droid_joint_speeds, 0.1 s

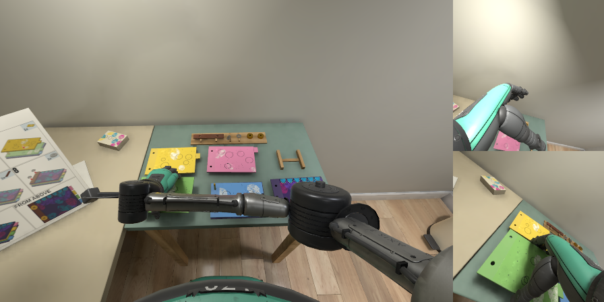R joints 48 -6 -87 86 7 -92 90, 363 189 45, 3 4 -100, 100 -2 3, 96, tips 15 -15 121, 22 112 122, 4 110 124, -13 110 120, -28 100 104. L joints 73 38 -29 122 62 -91 107, 466 59 530, 24 -82 -51, -92 -35 14, 96, tips 15 12 123, 21 -106 124, 4 -106 125, -13 -107 122, -28 -104 102. Torso joints 333. Base. Head 0 48. Camera 98 1 565, 64 0 -77, 0 -100 0

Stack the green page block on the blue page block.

[0.07, 0.73, -0.03, 0.83, 0.12, -0.02, 0.00, 0.00, 0.000, 0.000, 0.000, 0.000, 0.000, 0.000, 0.000, 0.000, 0.000, 0.000, 0.000, 0.000, 0.000, 0.000, 0.000, -0.03, 0.01, -0.01, 0.01, -0.01, 0.02, 0.00, 0.00, 0.000, 0.000, 0.000, 0.000, 0.000, 0.000, 0.000, 0.000, 0.000, 0.000, 0.000, 0.000, 0.000, 0.000, 0.000, 0.009, 0.000, 0.000, 0.00, 0.00, 0.00]
